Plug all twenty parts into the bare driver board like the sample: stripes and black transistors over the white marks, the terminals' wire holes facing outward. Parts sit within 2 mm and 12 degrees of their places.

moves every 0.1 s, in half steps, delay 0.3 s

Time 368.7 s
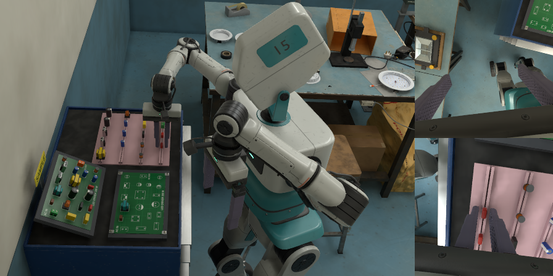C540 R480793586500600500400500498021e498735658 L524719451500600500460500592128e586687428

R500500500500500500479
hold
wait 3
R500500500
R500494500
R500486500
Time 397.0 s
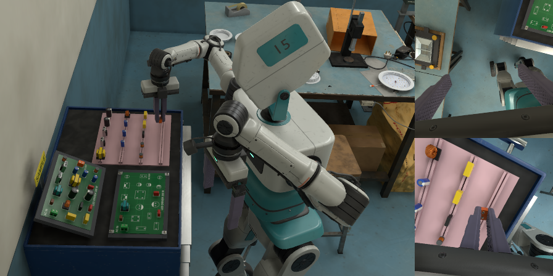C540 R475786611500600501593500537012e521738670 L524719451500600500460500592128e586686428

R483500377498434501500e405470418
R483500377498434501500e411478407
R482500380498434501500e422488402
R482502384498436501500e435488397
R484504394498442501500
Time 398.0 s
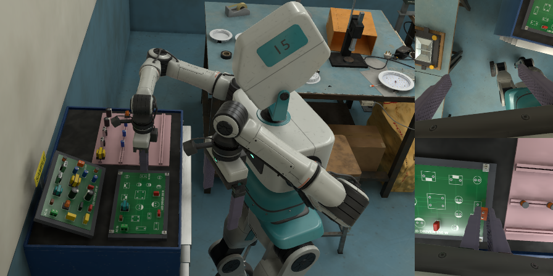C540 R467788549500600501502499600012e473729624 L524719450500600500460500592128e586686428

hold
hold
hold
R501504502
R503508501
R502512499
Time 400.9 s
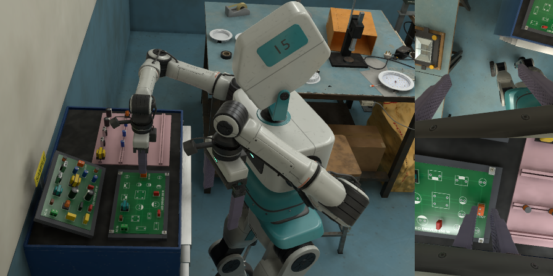C540 R466787550500600500498500600025e473729624 L524719450500600500460500592128e586686428

R489504557
R494506533
R497506514
hold
hold
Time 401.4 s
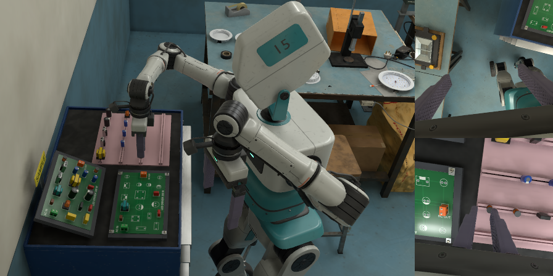C540 R463787569500600500498500600025e482732641 L524719451500600500460500592128e586686428

hold
R500510500
R498518501e501500502
R498520501e501500502
R499520498e501504502
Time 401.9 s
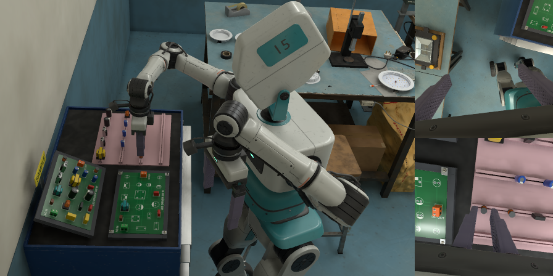C540 R462788571500600500498500600025e483732642 L524719451500600500460500592128e586686428

R502518499e501506502
R500510500
R500504500
hold
hold
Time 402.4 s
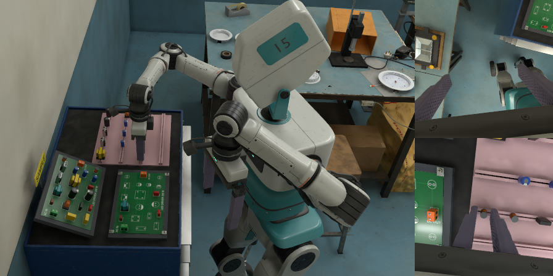C540 R462793570500600500498500600025e483733642 L524719451500600500460500592128e587686428

R500500500500500500475
hold
hold
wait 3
R500496500
R500488500
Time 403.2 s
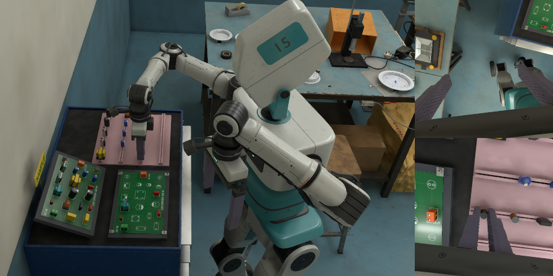C540 R462793570500600500498500600012e483733642 L524719451500600500460500592128e587686427

R500480500
R499478498
R495482487
R488490472
R481496449
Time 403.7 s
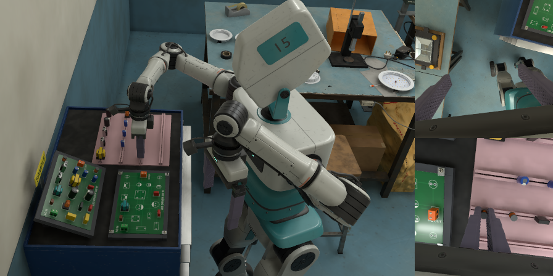C540 R462791571500600500498500600011e483732642 L524719451500600500460500592128e587686428

R473500425
R468504414
R470506419e469490422
R477504440
R485502465
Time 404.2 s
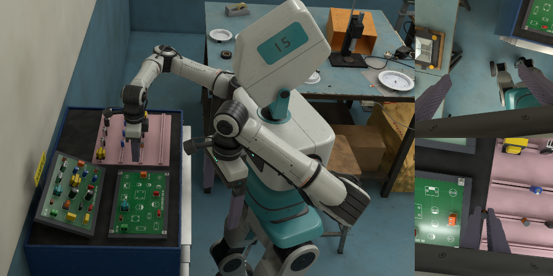C540 R458788560501600500498500600011e476731631 L524719451500600500460500592128e587685428

R493502483
hold
R500502500
hold
hold
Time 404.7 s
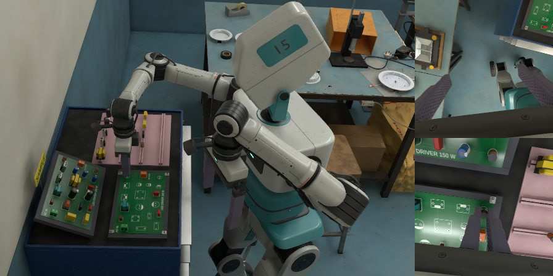C540 R453790545500600500498500600011e471730618 L524719451500600500460500592128e586686428

R501504502
R501508502
R500512500
R500514500
R502512499
R502508499
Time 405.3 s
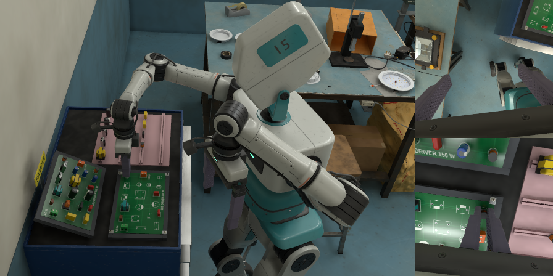C540 R453791546500600500498500600011e471730618 L524719451500600500460500592128e586686428

R500504500
hold
hold
R500504500500500500514
hold
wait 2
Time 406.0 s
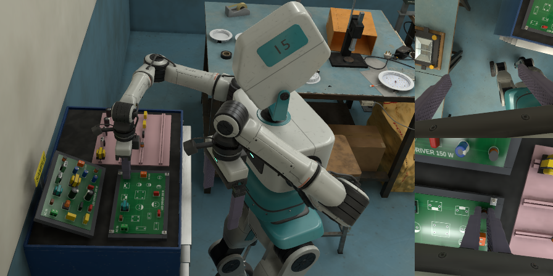C540 R453793546500600500498500600011e471731618 L524719451500600500460500592128e586686428

hold
hold
R500494500
R500486500
R499476498
R499470498
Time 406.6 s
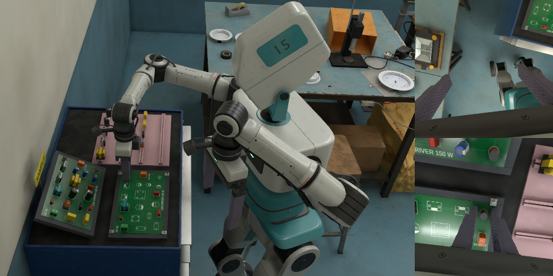C540 R453794546500600500498500600025e471732618 L524719451500600500460500592128e586686428

R502474504
R502486510
R505494528
R512498556
R519498581
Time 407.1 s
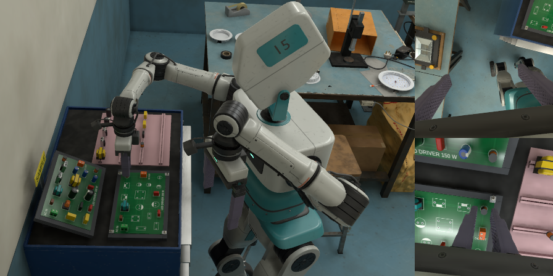C540 R453788546500600500498500600025e472729618 L524719451500600500460500592128e586686428

R524500603
R525500611
R526502608
R521502591
R514504564
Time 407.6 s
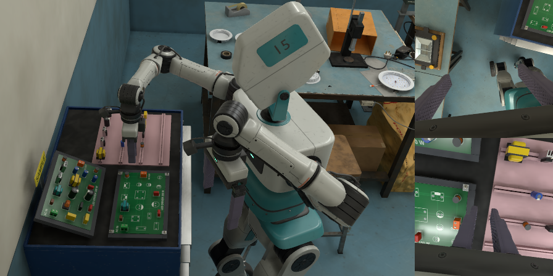C540 R457787563499600500498500600025e478731635 L524719451500600500460500592128e586686428

R508506536
R502506514
R500504504
hold
hold
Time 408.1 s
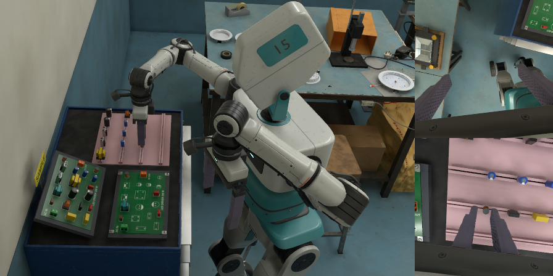C540 R462788584500600500498500600025e492733652 L524719451500600500460500592128e586686428

hold
R500508500
R500516500
R500520500
R500520500
R500516500
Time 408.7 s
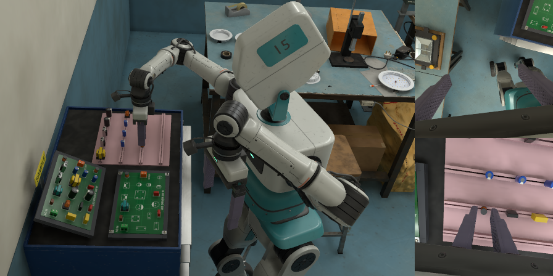C540 R462789585500600500498500600025e492734653 L524719451500600500460500592128e586686428

R500510500
R500506500
R500502500e500494500
Re503492503
hold
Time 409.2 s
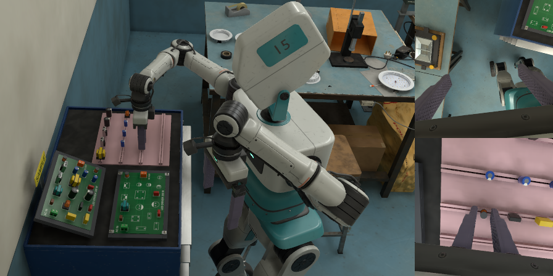C540 R462793585500600500498500600025e492735653 L524719451500600500460500592128e586686428

hold
R500498500500500500475
R500500500
hold
hold
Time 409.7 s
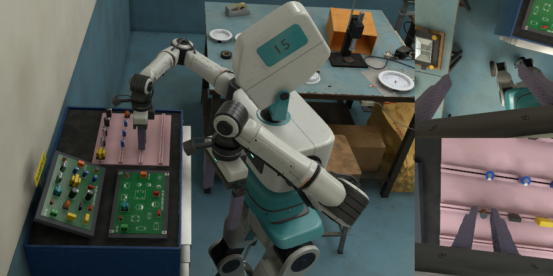C540 R462793585500600500498500600025e493734653 L524719451500600500460500592128e586686428

hold
hold
R500498500
R500492500
R500484500
R500480500
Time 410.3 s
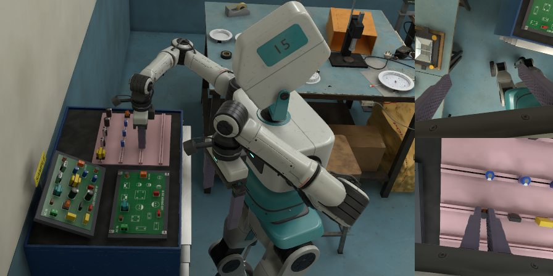C540 R462794585500600500498500600011e493734653 L524719451500600500460500592128e586686428

R502480495
R509486481
R519494462
R530498433
R544500408
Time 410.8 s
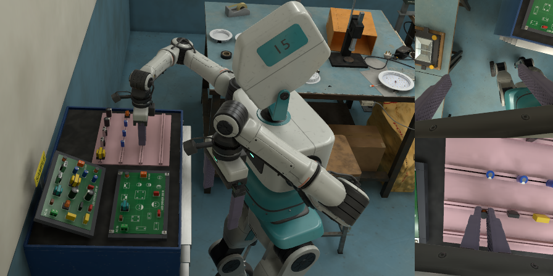C540 R462789584500600500498500600011e492733653 L524719451500600500460500592128e586686428

R553502393
R553502389
R546502403e454486411
R537504424e469486426
R523506451
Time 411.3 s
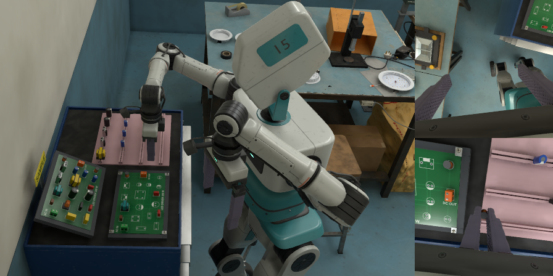C540 R473789561500600501498499600011e480731638 L524719451500600500460500592128e586686428

R511506476
hold
hold
hold
R500504500
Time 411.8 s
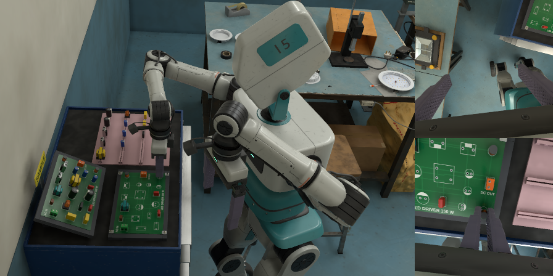C540 R481790546500600500498500600011e472729621 L524719451500600500460500592128e587686428

R499508498
R499510498
R500512500
R500512500
R501514502
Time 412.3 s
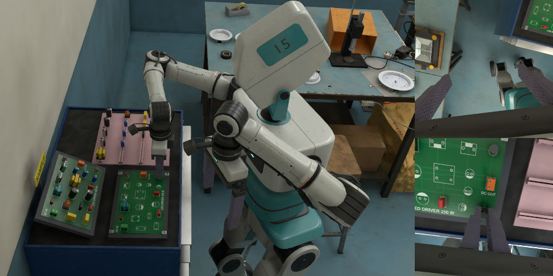C540 R481791546500600500498500600011e472729621 L524719451500600500460500592128e587686428

hold
hold
R501504502
R501494502
R501492502
R500494500
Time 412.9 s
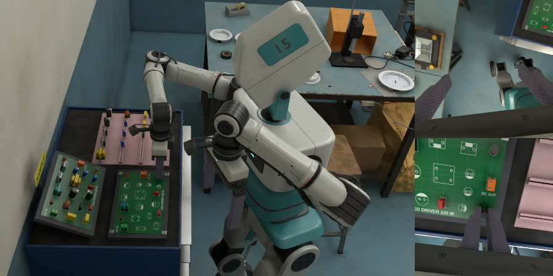C540 R481792546499600500498500600011e472730621 L524719451500600500460500592128e587686428

hold
hold
hold
R500502500
hold
R500504500
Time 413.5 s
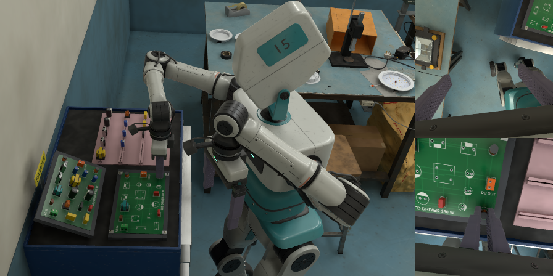C540 R481791546500600500498500600011e472729621 L524719451500600500460500592128e587686428

R500506500
R500508500
R498508501
R498508501
hold
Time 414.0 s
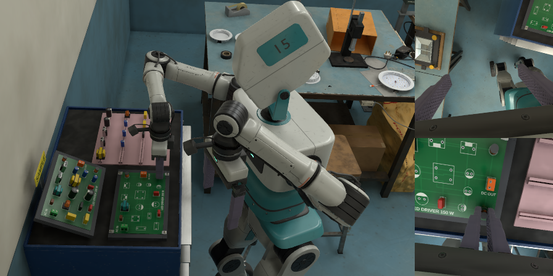C540 R481792546500600500498500600011e472730621 L524719451500600500460500592128e587686428

R500502500
hold
hold
R500500500500500500510
R500500500500500500509
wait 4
R500496500
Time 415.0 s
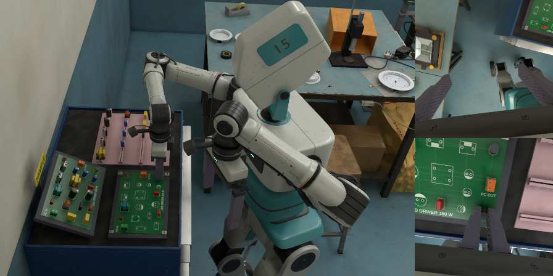C540 R481793546500600500498500600011e472730621 L524719451500600500460500592128e587686428

R500486500
R500476500
R500470500
R496474510500490500500
R490484528500476500500
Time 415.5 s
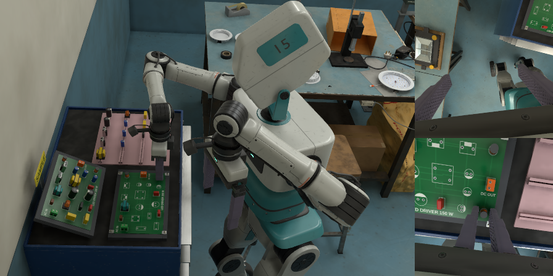C540 R481792546500600500498500600020e472730621 L524719451500600500460500592128e587686428

R482492555500454500500
R470498584500430500500
R465500602500416500500
R463502604502410499500
R463502604502410499500
